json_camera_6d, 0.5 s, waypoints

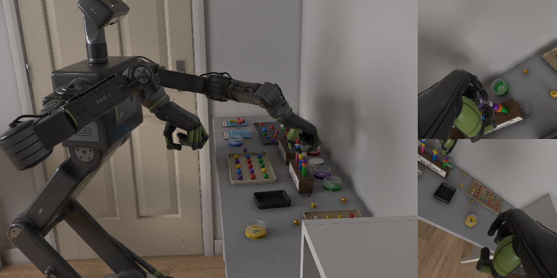R -56 32 1172, 4 94 34, 99 -1 -10, 13, tips 17 27 106, 18 67 107, 7 44 74, -10 40 66, -21 39 60. L 296 46 1438, 9 94 33, -99 12 -7, 5, tips 17 -32 106, 18 -61 108, 6 -43 70, -10 -41 62, -22 -40 57. Base. Camera 660, -4 -94 -34
{"right": {"position": [-0.056, 0.032, 1.172], "rotation": [0.090, -0.345, 0.934, 0.995, -0.010, -0.099], "gripper": 0.013, "thumb": [0.017, 0.027, 0.106], "index": [0.018, 0.067, 0.107], "middle": [0.007, 0.044, 0.074], "ring": [-0.010, 0.040, 0.066], "little": [-0.021, 0.039, 0.060]}, "left": {"position": [0.296, 0.046, 1.438], "rotation": [0.110, 0.321, -0.941, -0.990, 0.121, -0.074], "gripper": 0.005, "thumb": [0.017, -0.032, 0.106], "index": [0.018, -0.061, 0.108], "middle": [0.006, -0.043, 0.070], "ring": [-0.010, -0.041, 0.062], "little": [-0.022, -0.040, 0.057]}, "base": [0.000, 0.000, 0.000]}

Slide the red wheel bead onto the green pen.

{"right": {"position": [-0.056, 0.032, 1.172], "rotation": [0.090, -0.344, 0.935, 0.995, -0.011, -0.100], "gripper": 0.013, "thumb": [0.017, 0.027, 0.106], "index": [0.018, 0.067, 0.107], "middle": [0.007, 0.044, 0.074], "ring": [-0.010, 0.041, 0.065], "little": [-0.021, 0.039, 0.060]}, "left": {"position": [0.295, 0.021, 1.431], "rotation": [0.110, 0.321, -0.941, -0.990, 0.121, -0.074], "gripper": 0.007, "thumb": [0.017, -0.031, 0.107], "index": [0.017, -0.063, 0.108], "middle": [0.006, -0.043, 0.073], "ring": [-0.010, -0.041, 0.065], "little": [-0.022, -0.040, 0.058]}, "base": [0.000, 0.000, 0.000]}
